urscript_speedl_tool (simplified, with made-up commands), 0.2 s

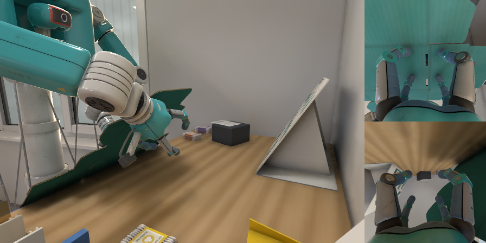R -34 131 481, 34 58 74, -39 -63 67, 70, tips 0 -42 123, 42 0 123, 0 42 123, -41 0 123. L -196 262 734, 60 71 -36, -6 50 87, 71, tips 0 42 123, 44 0 123, 0 -42 123, -43 0 123. Base. Camera 1057, 0 20 98, 100 2 0

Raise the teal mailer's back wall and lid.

right: speedl(in_tool([-0.008, 0.011, 0.011, -0.05, 0.02, 0.00]), a=5)
right: rq_move(112)
right: set_thumb([0.000, 0.000, 0.000])
right: set_index([0.000, 0.000, 0.000])
right: set_middle([0.000, 0.000, 0.000])
right: set_ring([0.000, 0.000, 0.000])
left: speedl(in_tool([-0.002, -0.002, -0.003, -0.15, 0.17, -0.01]), a=5)
left: rq_move(111)
left: set_thumb([0.000, 0.000, 0.000])
left: set_index([0.000, 0.000, 0.000])
left: set_middle([0.000, 0.000, 0.000])
left: set_ring([0.000, 0.000, 0.000])
set_base([0.000, 0.000, 0.00])
